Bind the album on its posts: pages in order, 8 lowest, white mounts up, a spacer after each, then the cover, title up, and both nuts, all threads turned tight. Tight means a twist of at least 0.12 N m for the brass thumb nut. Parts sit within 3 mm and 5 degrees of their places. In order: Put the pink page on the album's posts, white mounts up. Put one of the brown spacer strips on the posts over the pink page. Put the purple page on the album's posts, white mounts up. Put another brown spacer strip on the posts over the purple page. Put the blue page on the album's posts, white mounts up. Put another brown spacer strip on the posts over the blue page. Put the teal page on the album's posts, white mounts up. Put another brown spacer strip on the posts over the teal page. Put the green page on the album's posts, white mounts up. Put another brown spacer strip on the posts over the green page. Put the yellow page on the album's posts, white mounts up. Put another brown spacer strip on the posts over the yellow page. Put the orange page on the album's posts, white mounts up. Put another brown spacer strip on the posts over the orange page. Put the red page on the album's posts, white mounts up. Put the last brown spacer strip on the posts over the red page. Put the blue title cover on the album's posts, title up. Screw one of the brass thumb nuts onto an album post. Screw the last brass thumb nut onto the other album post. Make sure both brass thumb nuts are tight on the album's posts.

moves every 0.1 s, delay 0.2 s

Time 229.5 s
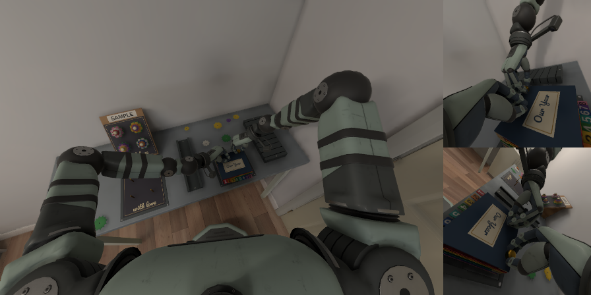C558 R519654345500600500400500509009t509526604i522546605m509550605r492536546e558550312 L505655332560580503464531412000t513465604i520459605m506458605r491465550e409588293 E494557

R501499499500541499500t511527488m497483491
R501498498500539500500m496485492
R501498498500537500500m498484491
R500498498500534500500
R499498497500528499500t504526488i497484493m499485492
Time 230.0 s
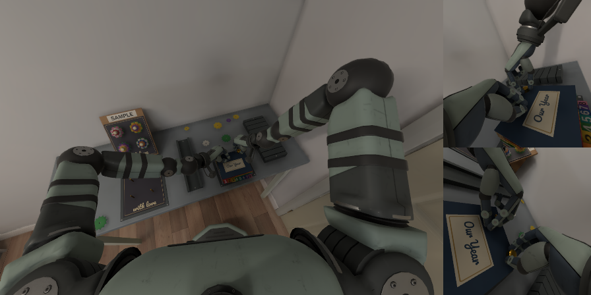C558 R519654345499600499434500575009t514527604i520549605m505550605r492536546e560543310 L505655332560580503464531412000t513465604i520459605m506458605r491465550e409588294 E494557

R500498498500521499500
R500498498500511500500i497483492m503489494
R500498499500504500500t502527487i496480491m504488494
hold
Rt500527488i495480492
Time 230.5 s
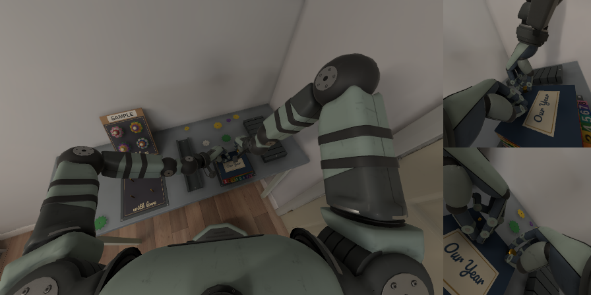C558 R520654345499600500467500594007t516528604i521550605m502546604r492536546e553541309 L505655332560580503464531412000t513465604i520459605m506458605r491465550e409588294 E494557

Rt498528487i496477490m498488494
R497499497499502500500t497527488i494478491m498490495
R497499497499508500500t497526488i491481491m498492496
R498499497499516500500t498525489i496480491m498493497
R498499497499524501500t498524490
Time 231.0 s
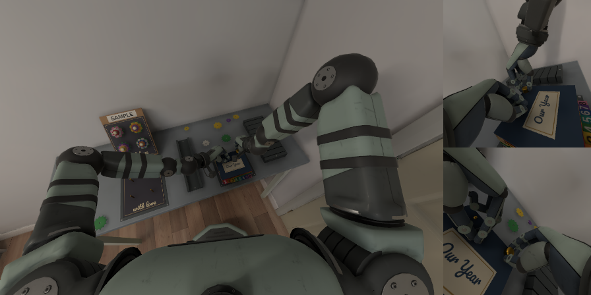C558 R520654345500600500470500595008t517527604i519551606m507545604r492536546e552541309 L505655332560580503464531412000t513465604i520459605m505460604r491465550e408588293 E494557

R498499497499529500500i500480492m499494497
R499499498499532500500t498523490 Lm500501500
R499499498500535500500
R499499499500539500500
R499499499500542500500
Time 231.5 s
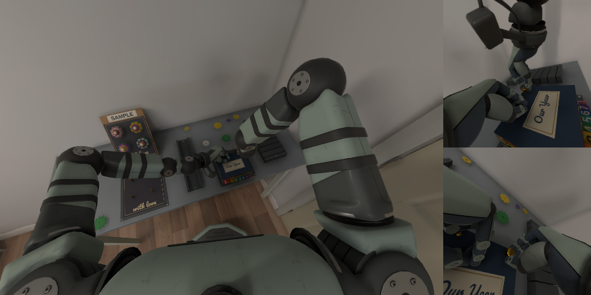C558 R520654345499600500517501599008t512527604i518551606m505545604r492536546e541543309 L505655332560580503464531412000t513465604i520459605m505459604r491465550e409588294 E494557

R500499499499546500500
R500499498499549500500t506522492i498484493
R500499498500551499500
R501499498500549499500t508522492m500491496
R501499498500541500500
